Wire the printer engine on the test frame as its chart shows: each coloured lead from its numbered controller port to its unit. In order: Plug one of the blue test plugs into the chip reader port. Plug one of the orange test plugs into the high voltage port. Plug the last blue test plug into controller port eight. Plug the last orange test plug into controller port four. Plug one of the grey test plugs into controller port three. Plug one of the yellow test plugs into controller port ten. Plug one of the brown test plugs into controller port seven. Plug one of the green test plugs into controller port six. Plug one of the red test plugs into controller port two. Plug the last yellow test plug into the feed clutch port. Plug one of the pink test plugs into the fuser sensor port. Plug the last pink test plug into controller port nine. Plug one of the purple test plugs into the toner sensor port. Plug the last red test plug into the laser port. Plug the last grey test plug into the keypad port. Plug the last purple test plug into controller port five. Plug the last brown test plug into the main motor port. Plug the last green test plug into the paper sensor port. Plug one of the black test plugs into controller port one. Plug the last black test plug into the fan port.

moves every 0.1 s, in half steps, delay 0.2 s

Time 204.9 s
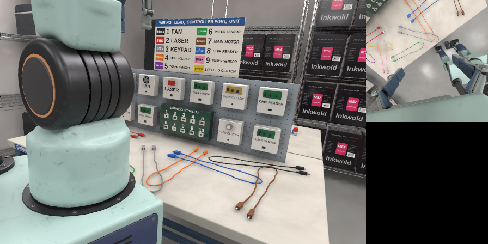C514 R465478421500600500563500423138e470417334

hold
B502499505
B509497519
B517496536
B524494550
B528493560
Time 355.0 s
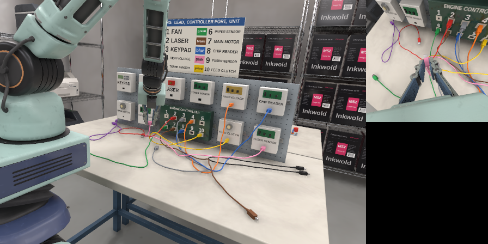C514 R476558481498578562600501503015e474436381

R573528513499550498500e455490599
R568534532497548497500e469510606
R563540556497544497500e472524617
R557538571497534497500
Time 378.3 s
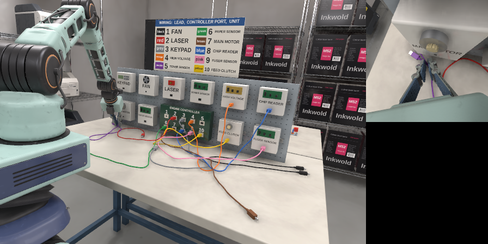C514 R418584562502581559600500496004e413465458

R478492481
R463490469500496500500
R450492456500490500500
R445494453500482500500
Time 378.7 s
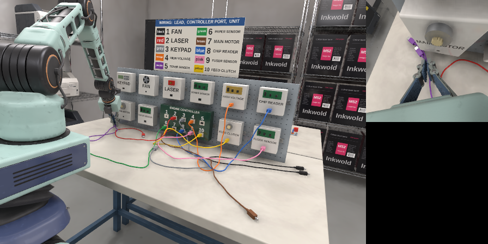C514 R413582557502581559600500497003e411461456

R443498452498476499500
R443500452498474501500
R443500452499474502500
R444498455499474502500
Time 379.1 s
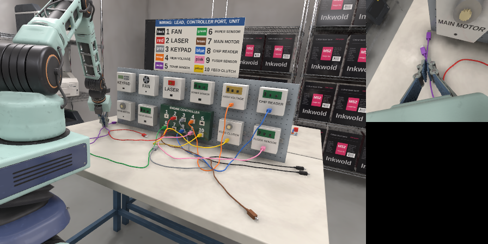C514 R401582547493581559599499513003e413455453

R448502456499476502500
R463504464500482500500
R477508472500490500500
R488506484
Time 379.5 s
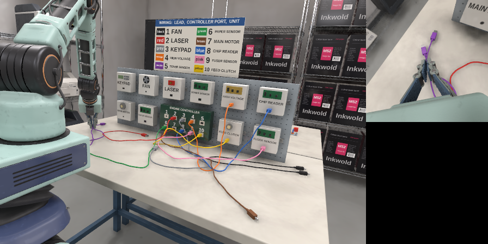C514 R390582537483581557596499530003e417453451

R494504492498498501500
hold
hold
hold
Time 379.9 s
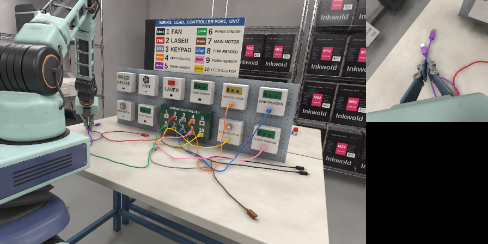C514 R388583535481581555595500532003e418452451

R500500500502500501526
hold
hold
hold
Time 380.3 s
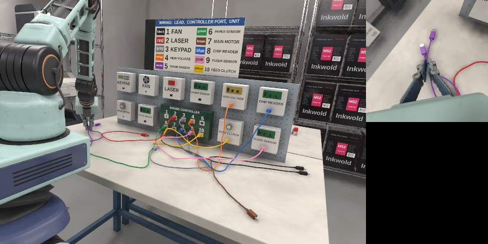C514 R388583535481581556595500532015e418453451

hold
R502490501
R502476501
R502466509502508501500
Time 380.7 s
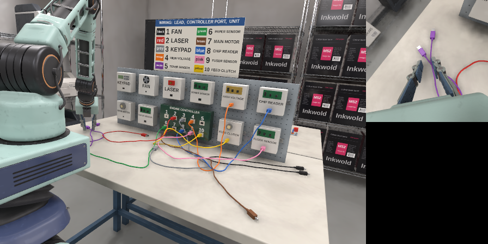C514 R389582535481581556595500532029e418452450

R502462523504518499500
R499472546508530500500
R504486566514544502500
R507498571515550500500
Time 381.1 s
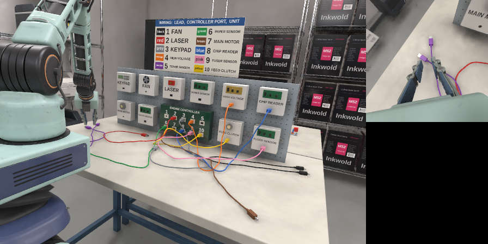C514 R389575540488578561598500519029e409449447

R505496570515548498500
R500492556513534498500
R500494542509518496500
R503498526505508497500
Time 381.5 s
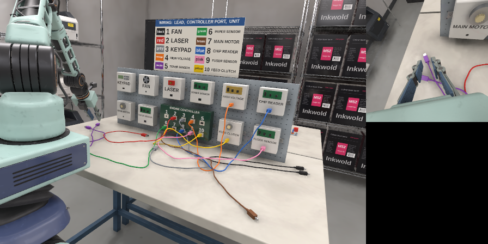C514 R389574555508572569599501487029e381459446

R500500513
hold
hold
hold
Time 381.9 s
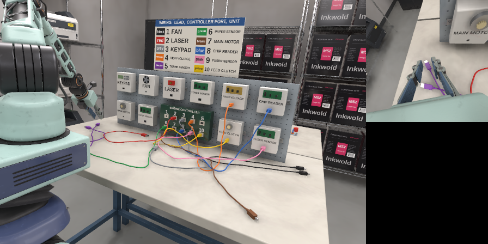C514 R389573558512571570599500484029e376463446

R502514501500490500500
R501526502500478500500
R503532505500470500500e622490546
R497532503499468502500e627500543
R497526503501478502500
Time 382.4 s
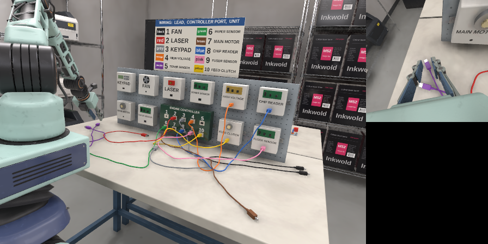C514 R390577559505571571600499494029e391462452

R498522501
R498516499
hold
hold
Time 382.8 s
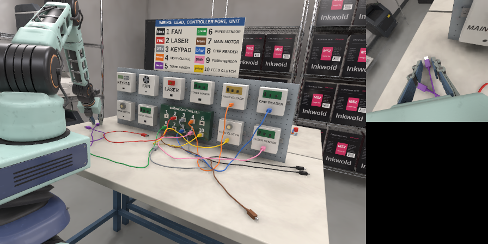C514 R389583559496570571600500507029e401464457

hold
R498500499500500500471
hold
hold
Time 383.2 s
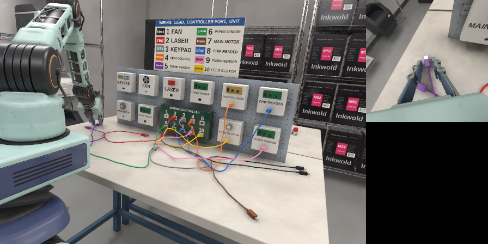C514 R390583559495570571600500507029e402464457

hold
hold
hold
R502498499
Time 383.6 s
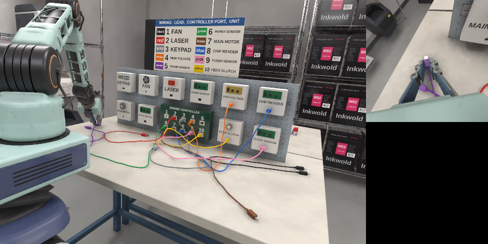C514 R390583559495570571600500507015e401464457

R508486494
R515470490
R528444481
R541428472498502499500
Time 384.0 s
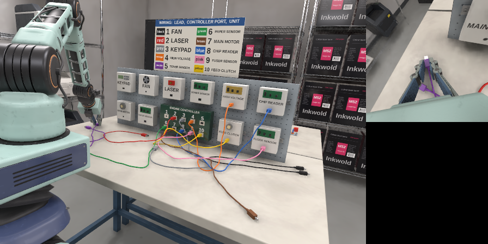C514 R391581558495570571600500507015e403461455

R555422462498506499500
R565426454500510500500
R575438449500514500500
R582450447500514500500
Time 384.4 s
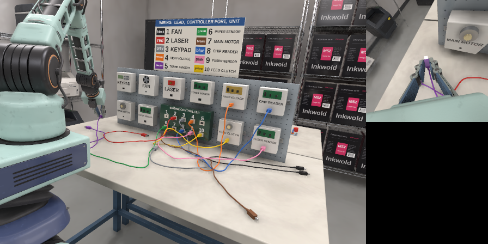C514 R401566551498570571600500504015e410446445

R588462442500514500500
R590470441500514500500
R593472439500514500500
R589474438500514500500
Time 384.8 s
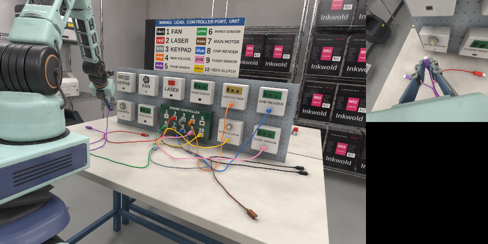C514 R419555539505570571600500493015e418436434

R591474439500516500500
R590474441500514500500
R588474440500514500500
R588472440500514500500
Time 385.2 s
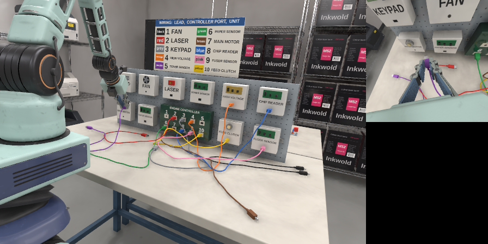C514 R439549525512569571598501482015e426429423

R591472439501514498500
R591472439501514498500
R591472439500514500500
R589472438500514500500
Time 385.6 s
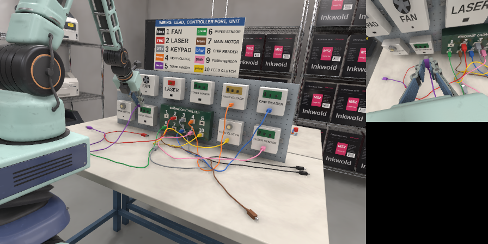C514 R459543512520569570596500472015e432424411

R591474439500514500500
R590474441500514500500
R588472440500514500500
R588472442500514500500
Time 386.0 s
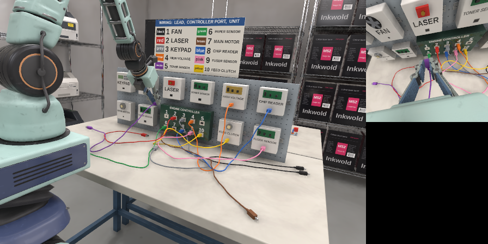C514 R479537498527569567593500462015e436421399

R594476450500514500500
R599480466501512498500
R586490504501508498500
R568500538
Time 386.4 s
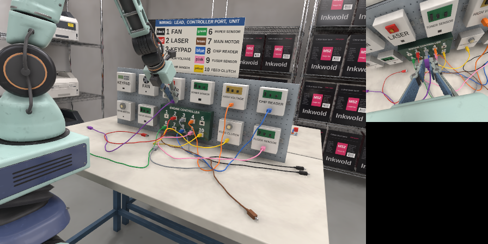C514 R499531486534569564588500453015e441421392

R545504546
R525506536
R513502520
R505500512
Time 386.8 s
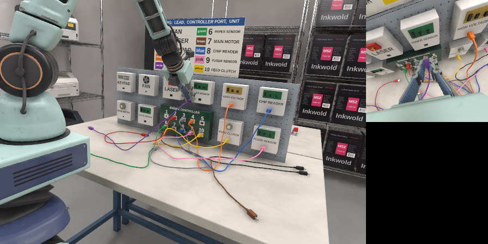C514 R513532493536569563587500451015e451425396

hold
hold
R500500500
hold
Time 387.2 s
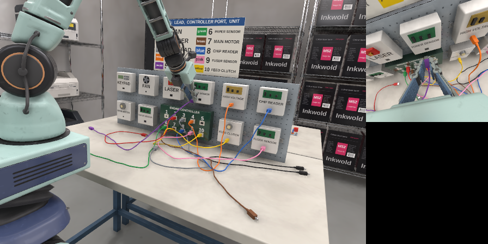C514 R514532496536568564587500451015e451425397

hold
R514498508502500499500
R527496516506502495500
R522498517
R511498514
